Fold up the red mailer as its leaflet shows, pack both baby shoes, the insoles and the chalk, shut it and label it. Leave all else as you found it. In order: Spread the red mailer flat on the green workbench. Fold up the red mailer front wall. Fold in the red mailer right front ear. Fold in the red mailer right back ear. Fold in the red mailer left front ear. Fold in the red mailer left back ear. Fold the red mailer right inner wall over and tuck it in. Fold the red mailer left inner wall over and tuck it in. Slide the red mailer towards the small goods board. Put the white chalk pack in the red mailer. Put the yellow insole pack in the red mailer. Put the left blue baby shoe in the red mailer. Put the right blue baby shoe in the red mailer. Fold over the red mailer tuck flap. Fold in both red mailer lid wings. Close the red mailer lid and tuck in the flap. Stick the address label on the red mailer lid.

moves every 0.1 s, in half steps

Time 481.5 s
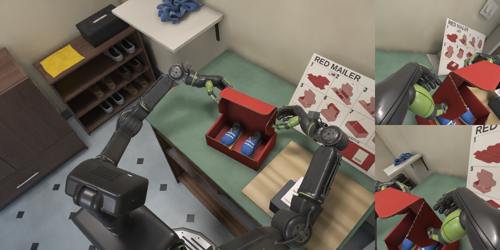C553 R543718410417549526530501595037t514520624i521572625m504573625r488572622l473574609e538719314 L503717441546549426415499447037t514480624i521427625m504428625r487428622l472426609e400726428

R481498515503516500500t502517497i499493499m500495499r500495500l500495500 L523498481500482497500t502485497i500508499m500504499r500505500l500505500
R483498509503524503500t502520496i499492499m500495499 L513500485499476499500r500504500l500504500
R485498508503522503500t502508499i500497500m500498500e510518466 L511500488500476497500t501495499i500502500r500504500l500504500
R490498508501520501500t501501500i500498500m500498500r500496500l500496500 L511498491500480497500t500499500i500502499m500501500r500504500l500504500
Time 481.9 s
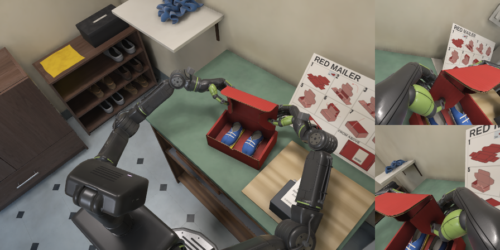C553 R541718413421547539545500589019t514533622i521567625m504568624r488568621l473570609e540724307 L507717439559548435425500433023t515470623i521433625m504431625r487433622l472431609e396728429

R492498506501516501500i500496499m500498500r500496500l500496500 L510498492499484499500i500502500m500501500
R492498506501514501500t501501500r500496500 L507500495497486500500t501499500
R492498506499512501500m500498500l500498500 L506498497497486500500t501496500i500502500m500501500
R493496505499510501500t502504500 L504498498499488501500t501494499i500503499m500502500r500501500l500501500
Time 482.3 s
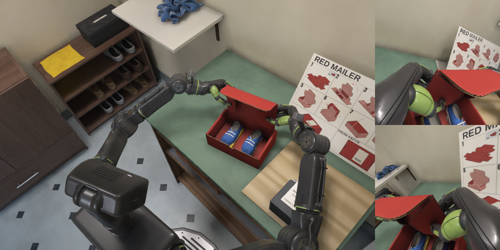C553 R540718415425547547554501584018t514532623i520565624m504566624r488564622l473566609e541725304 L509717438565547440433499426022t514470623i521434625m504432625r487435622l472433609e395728429

R495496506499508501500t502505499i500497500m500498500r500499500l500499500 L504498498499492501500t502492499i500503499m500503500l500502500
R496498504497508503500t502507499i500496500m500498500r500498500l500498500 L504498498499492501500t501493498i500504499r500502500
R496496504496508502500t502508498i500495499m500497499r500497500 L504496498497492503500t501493498i500505499m500503499r500502500l500502500
R497496503496506502500t502509498i500494499r500497499l500498500 L504496498497492503500t501493498i500506499r500502500
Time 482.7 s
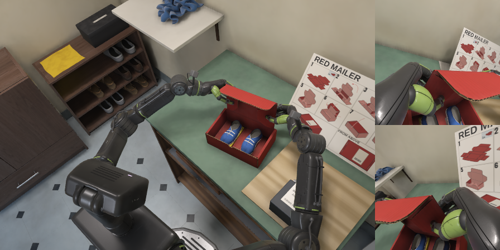C553 R540718416428547550559504581013t515535623i520563624m504564624r488563622l473564609e541724303 L510717439568547444438496422013t514465622i521437624m504436624r487437622l472435609e395727429

R497496503497506503500t502510497i500494498m500496499r500496499l499498500 L504496498496492502500t502493499m500503500
Rt501510497i500494499 Lt502493498i500505499m500502500r500502500l500501500
R497498500500502500500t501510497i500494499m500497500l500498500 Lt501494499i500505499m500502500r500502500l500502500
Rt501510497i500494499m500497500r500497499 Li500505499m500502500r500503500l500503500
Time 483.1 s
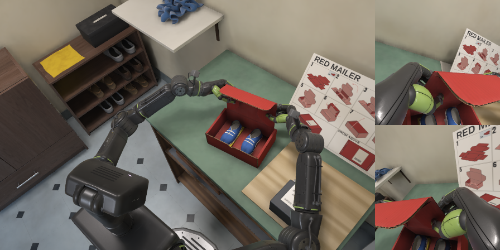C553 R540718417428547552561505579005t515540622i521559624m504561624r488561621l472562609e541724303 L510717439569547445440495420007t515461622i521440624m504438624r487439622l472437609e395727429

Rt501511496i500494498m500496499r500497499l500498500 Lt501495499m500502500
Rt501511496i500493498m500496499r500497499l500498500 Lt501491497i499506498m500503499r500504499
Rt501512496i500492498m500496499l500498500 Lt502488496i499507498r500504498
Rt501513495m501496499r501497499 Lt502486495i499509498m500504499r501505498l500502500
Rt501515494i500491497m501495498l500498500 Lt502485494i500510497
Rm500494498l500498500 Lt502483493i500511496m500505499r501504499
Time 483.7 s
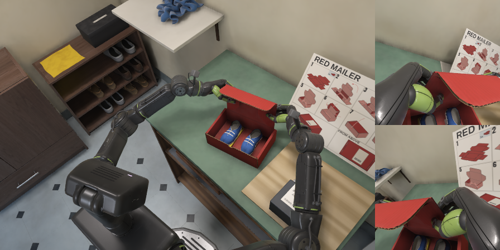C553 R540718417428547552561505579002t515541622i521557624m504559624r488559621l473559609e541724303 L510716439569547445440495420005t514460622i520442624m504440624r487441622l472440609e395727429

Ri499491497 Lt503481492i500512495m501505498l500502500
Rt501516494 Lt503480491m501506498
R497496497l500499500 Lt503479491i499512496r500504498
R498496496500496500500t501514494 L496498499501504499500t503478490i499513495l501502499
R501498493501492499500t501510497i500493498m501496499r500499500 L493498499501508499500t503477489m500506497r500504498l501503499
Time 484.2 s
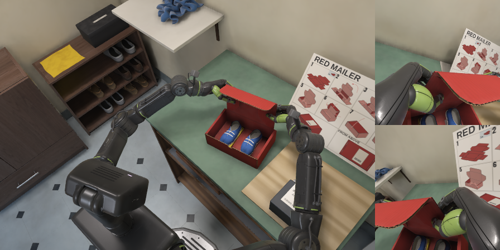C553 R540718416428547551560505580001t515541622i520557624m503558624r488559621l473557609e541724303 L510716439568547444439495421004t515460622i520442624m504441624r488441621l472442609e395727429

R502498491501492499500t500503499i500498500m500499500 L492498500503508500500t502483493i500510496m500505498r500503499l501502500
R505498491501492499500t500499500i500501500m500501500r500501500l500502500 L490498502503508500500t501490496i500506498m500503499r500501500l500500501
R507496490501492499500t499497499i500503499m499503499r500504500l500504500 L489496503501508499500t500496499i500502500m500501500l500499500
R505498491501492499500t500501499i500499499m500500499r500501500l500501500 L489496503501508499500t500501500i500499500m500499500r500499500l500498500
